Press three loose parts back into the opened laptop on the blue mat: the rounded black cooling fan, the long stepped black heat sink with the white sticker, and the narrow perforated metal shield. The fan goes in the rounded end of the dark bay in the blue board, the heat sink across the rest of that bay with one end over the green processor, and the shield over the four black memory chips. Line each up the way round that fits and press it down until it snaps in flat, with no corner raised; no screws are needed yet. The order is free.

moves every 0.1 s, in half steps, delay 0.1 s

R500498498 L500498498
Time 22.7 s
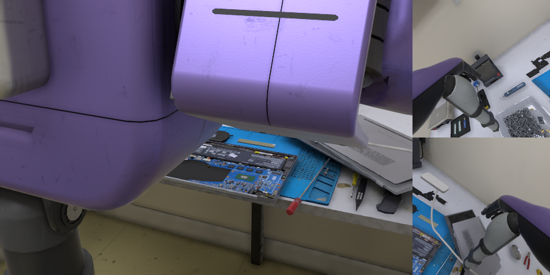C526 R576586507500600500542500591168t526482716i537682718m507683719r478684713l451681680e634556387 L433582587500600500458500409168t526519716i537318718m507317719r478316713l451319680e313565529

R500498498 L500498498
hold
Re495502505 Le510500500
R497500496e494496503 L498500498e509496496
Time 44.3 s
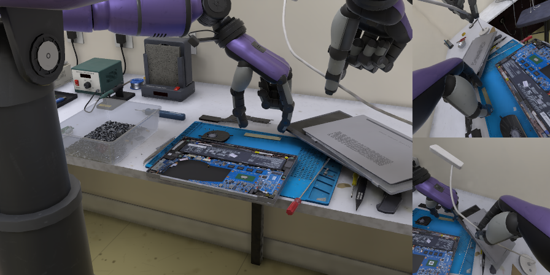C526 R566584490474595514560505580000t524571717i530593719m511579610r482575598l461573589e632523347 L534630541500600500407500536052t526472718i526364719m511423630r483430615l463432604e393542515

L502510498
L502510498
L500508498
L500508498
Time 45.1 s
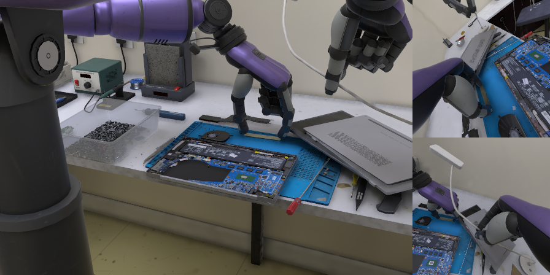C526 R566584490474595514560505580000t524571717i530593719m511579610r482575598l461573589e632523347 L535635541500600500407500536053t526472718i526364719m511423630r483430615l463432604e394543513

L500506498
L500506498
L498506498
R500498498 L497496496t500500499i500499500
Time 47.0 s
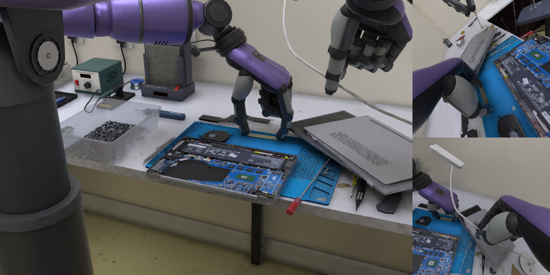C526 R566584490474595514560505580000t524571717i530593719m511579610r482575598l461573589e632523347 L535636541500600500407500536046t526469718i526370719m511424626r483430612l463432601e394543513

L497464496m500500494r500499495l501499496
L496452491m500500495r500499495l501499496
L491456473m500500495r499499495l500499496
L484472446m501500495r499499495l500499496
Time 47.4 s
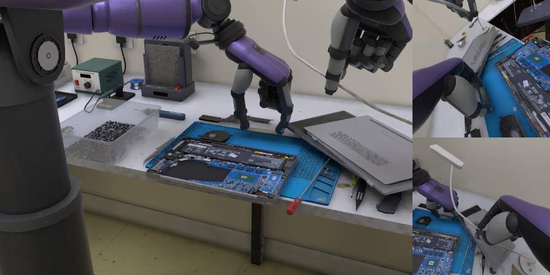C526 R566584490474595514560505580000t524571717i530593719m511579610r482575598l461573589e632523347 L534628539501600501406500535045t527469718i527370720m511424619r483429606l463430596e390542515

L474490425498504500500m501500495r499499495l500499496
L472498412498506500500m500499495r500499496l500499496e480518491
L470500412498506502500m500499496r500498497l500499497
L471500410
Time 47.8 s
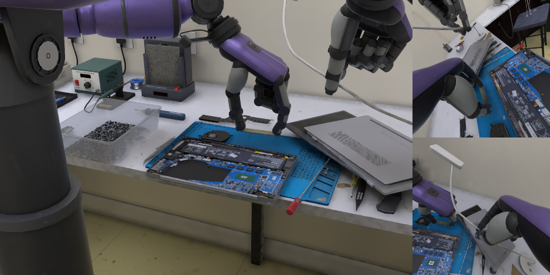C526 R566584490474595514560505580000t523571717i530593719m511579610r482575598l461573589e632523347 L529626524502600501407501537046t527469718i527370720m511423612r483428600l462429591e380547514

L472502412496506503500m500498498r499497498l500498499
L472500414
L473502418496506503500
L476506425
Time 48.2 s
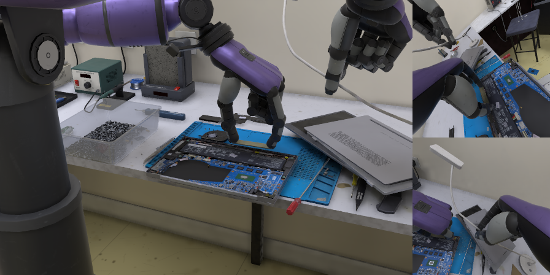C526 R566584490473595514560505580000t524571717i530593719m511579610r482575598l461573589e632523347 L523626506502600502408501539047t527469718i527370720m511421610r482426598l461426589e373552512

L479512439
L483518454
L490522465
L493518475496502503500
